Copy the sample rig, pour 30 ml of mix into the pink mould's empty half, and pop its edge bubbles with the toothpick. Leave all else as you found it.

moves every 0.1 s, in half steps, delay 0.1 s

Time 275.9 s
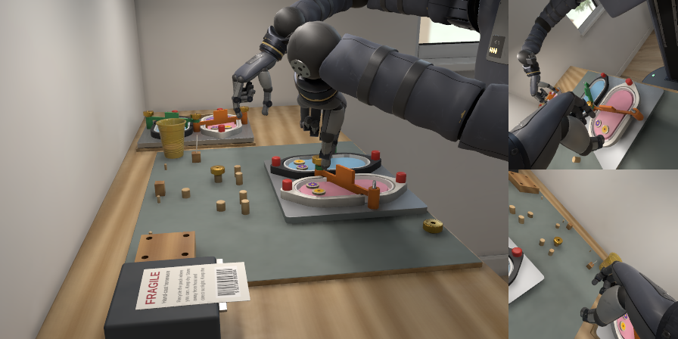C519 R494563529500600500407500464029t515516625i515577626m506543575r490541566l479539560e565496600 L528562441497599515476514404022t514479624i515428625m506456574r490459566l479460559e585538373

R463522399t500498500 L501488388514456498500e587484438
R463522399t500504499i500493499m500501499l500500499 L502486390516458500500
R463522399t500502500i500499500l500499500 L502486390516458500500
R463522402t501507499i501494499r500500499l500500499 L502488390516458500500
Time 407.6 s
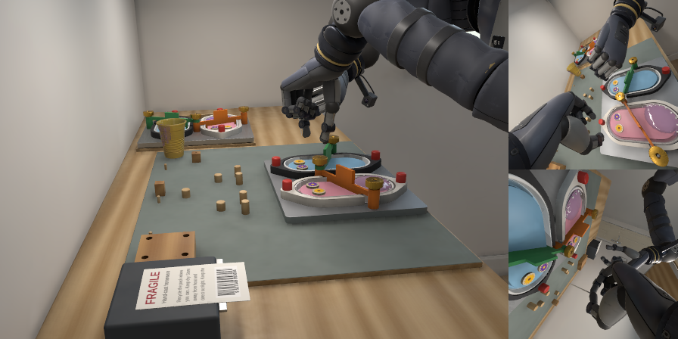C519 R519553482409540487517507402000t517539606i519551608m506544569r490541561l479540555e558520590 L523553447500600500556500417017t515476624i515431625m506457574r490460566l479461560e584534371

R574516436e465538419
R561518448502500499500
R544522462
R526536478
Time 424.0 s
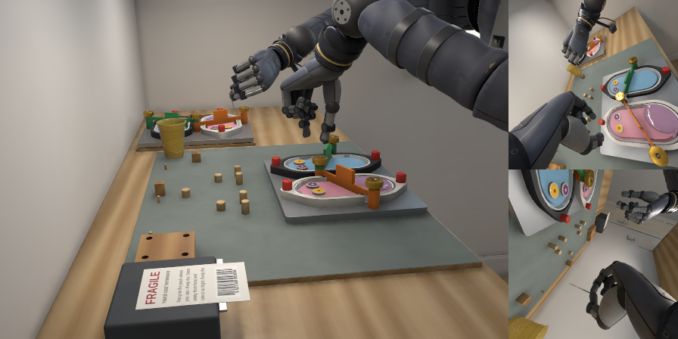C519 R480549509408540497506506400000t517539606i519551608m506544569r490541561l479540555e565512600 L523553447500600500556500417017t515476624i515431625m506457574r490460566l479461560e584533371

R418510531498524504500
R426522527498524504500
R448534519
R471546512
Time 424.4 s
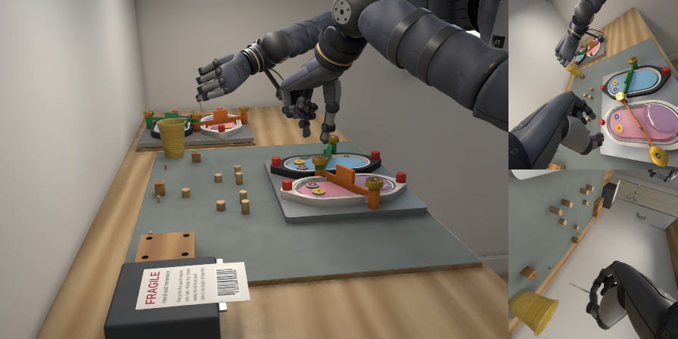C519 R462551516408538512489504401000t517539606i519551608m506544569r490541561l479540555e560517593 L523553447500600500556500417017t515476624i515431625m506457574r490460566l479461560e584533371

R487554506
R497558503500502500500
R502550499
R502540499
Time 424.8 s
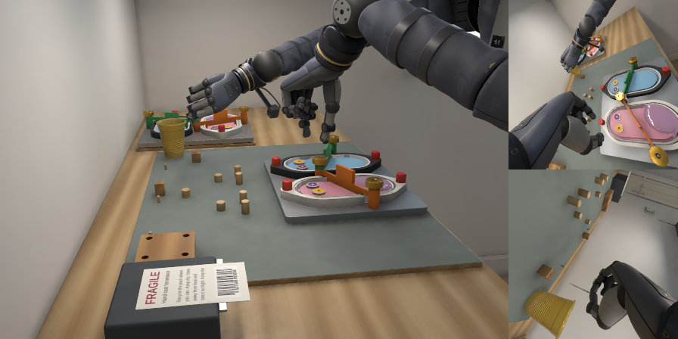C519 R458562518408538514486504401000t517539606i519551608m506544569r490541561l479540555e559525590 L523553447500600500556500417017t515476624i515431625m506457574r490460566l479461560e584533371

R502522499
hold
hold
hold
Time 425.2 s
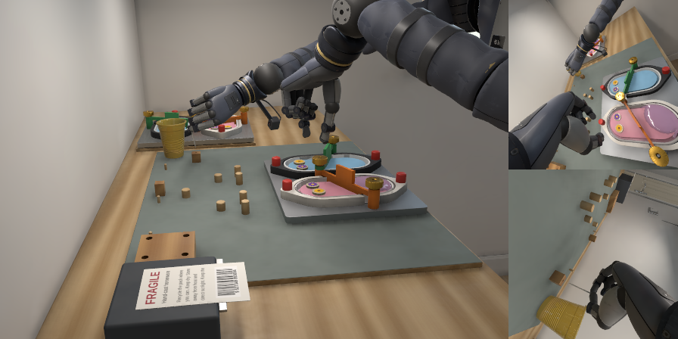C519 R458567518408538515486504401000t517539606i519551608m506544569r490541561l479540555e560530589 L523553447500600500556500417017t515476624i515431625m506457574r490460566l479461560e584533371

hold
R500508500
R500516500
R500518500
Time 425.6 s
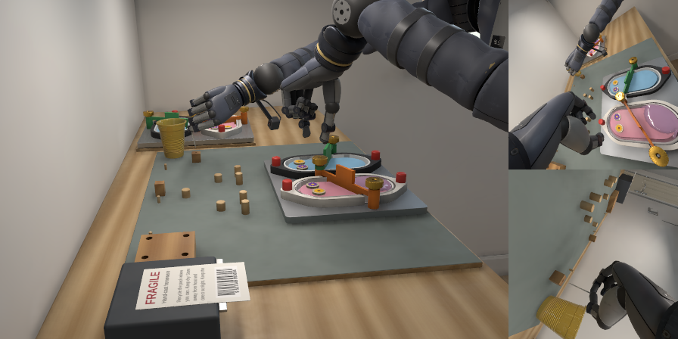C519 R458568518408537515486504401000t517539606i519551608m506544569r490541561l479540555e560530589 L523553447500600500556500417017t515476624i515431625m506457574r490460566l479461560e584533371

R500512500
R500508500
R501508502
R503510500
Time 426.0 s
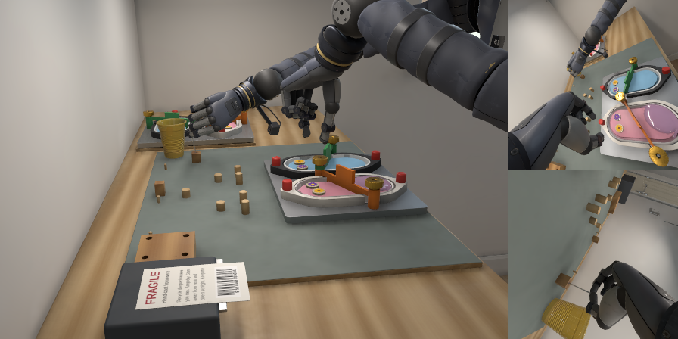C519 R458571518408537515486504401000t517539606i519551608m506544569r490541561l479540555e560532589 L523553447500600500556500417017t515476624i515431625m506457574r490460566l479461560e584533371

R503510500
R503506500
R501502502
hold
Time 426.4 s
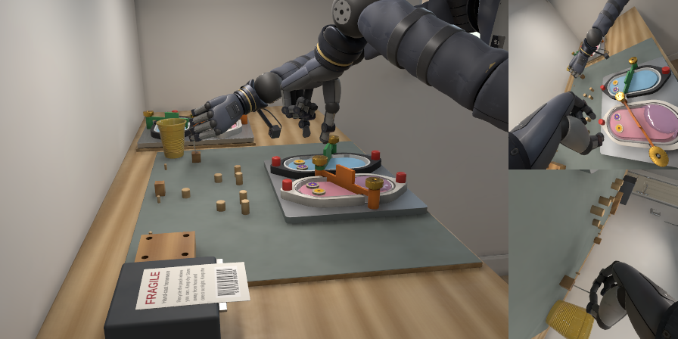C519 R459573518408538515486504401000t517539606i519551608m506544569r490541561l479540555e561534589 L523553447500600500556500417017t515476624i515431625m506457574r490460566l479461560e584533371

hold
hold
Rt501501499i500499499
Rt501500500i500499500
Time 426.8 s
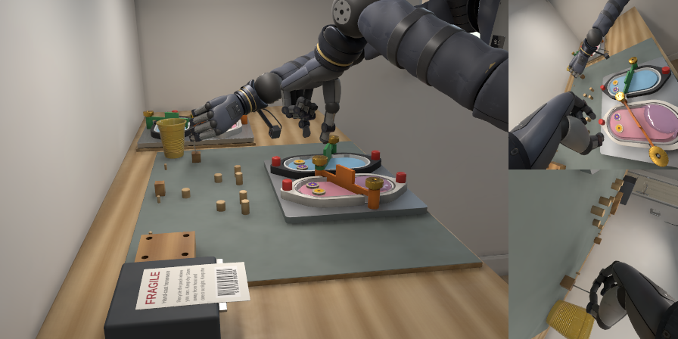C519 R459573518408538515486504401000t517539606i519551608m506544569r490541561l479540555e561534589 L523553447500600500556500417017t515476624i515431625m506457574r490460566l479461560e584533371

Rt500498500i500502500
Rt500497500i500503500
Rt499495500i499507500m500500501r500500501
Rt500493500i499510500m500500502r500500502l500500502
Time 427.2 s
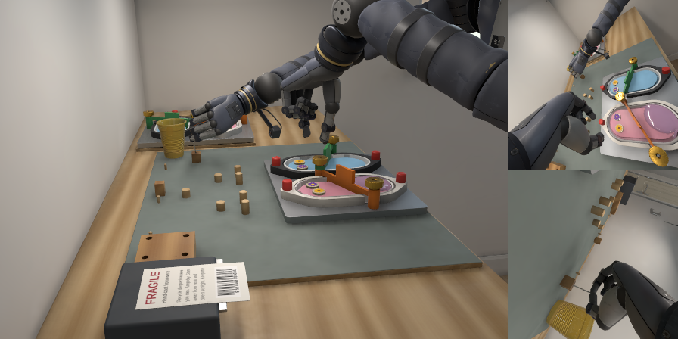C519 R459573518408538515486504401000t518538606i519553608m506544569r490541561l479540555e561534589 L523553447500600500556500417017t515476624i515431625m506457574r490460566l479461560e584533371

Rt500495500i499508500m500499503l500499503
Rm500499503r500500502
R500494500m500500503r500500502l500499502 L502498496
R500472500 L500498476503500503500
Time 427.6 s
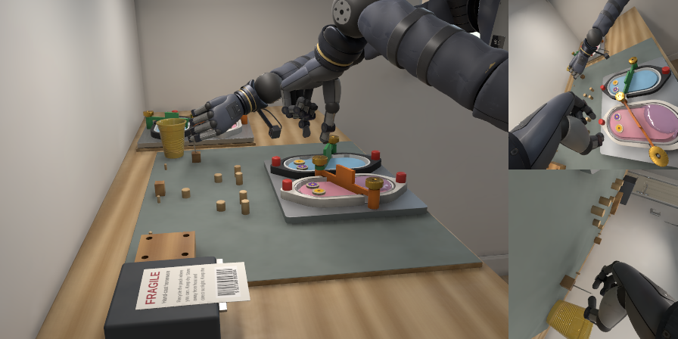C519 R459573518408538515486504401006t517531606i518562608m506543572r490541563l478539558e561534589 L523553447500600500556500417017t515476624i515431625m506457574r490460566l479461560e584533371

R503450500t500496501i499504500r500500502l500500501 L501500449508500506500
R511440504498502494500t499488502i498512500m500501501r500499501 L506500418513502509500
R519442510493508485500t498483506i497520507r500499501e498436523 L509500397516502510500
R528452520486514475500t496483509i498516508 L511502390516500510500
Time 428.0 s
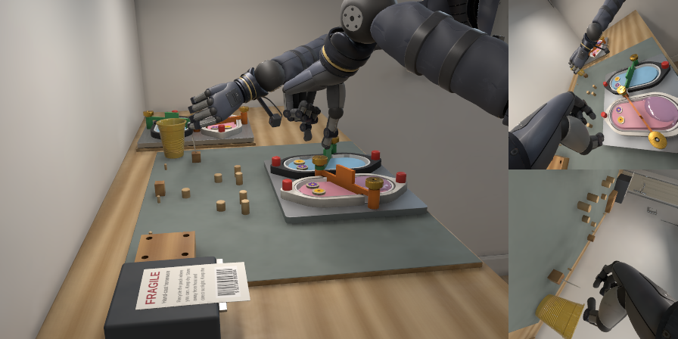C519 R459564519409539515485504401014t517527607i517567608m506543574r490541565l478539559e560527591 L523553437495600505555507417017t515476624i515431625m506457574r490460566l479461560e593534364

R536464530481520463500i499510506 L511504390516500510500
R548470540475526453500t500494503 L509504391518500511500
R555468545471528445500t501498500 L508502390516500513500
R559468547472528443500 L510502389515500511500
